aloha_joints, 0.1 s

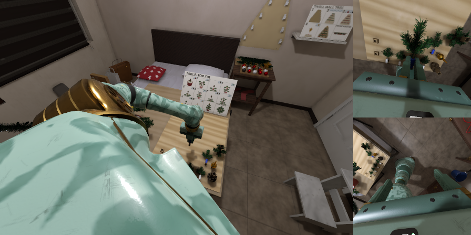R joints 126 54 -94 116 -106 128 -161, 338 -235 650, 0 0 -100, 0 -100 0, 110. L joints 25 60 -56 106 79 -85 103, 333 336 202, 2 -2 -100, 60 -80 3, 10. Torso joints 563. Base. Head 56 49. Camera 60 65 819, 37 55 -75, 83 -56 0
[0.429, 1.054, -0.979, 1.850, 1.382, -1.480, 1.797, 0.09, 2.194, 0.939, -1.642, 2.025, -1.854, 2.240, -2.814, 1.00, 0.563, 0.000, 0.000, 0.000, 0.982, 0.847]

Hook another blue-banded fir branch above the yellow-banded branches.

[0.437, 1.235, -0.936, 1.989, 1.516, -1.495, 1.789, 0.00, 2.195, 0.939, -1.642, 2.025, -1.854, 2.240, -2.814, 1.00, 0.563, 0.000, 0.000, 0.000, 0.982, 0.847]
